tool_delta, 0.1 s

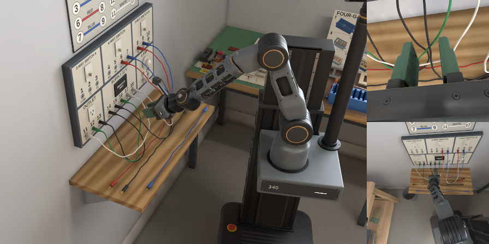R -102 1027 1381, -76 54 36, 40 -4 91, 29. Base. Camera 1213, 2 62 79, 100 -3 0

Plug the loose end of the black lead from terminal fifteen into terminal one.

R479515456496500504503 B500500500
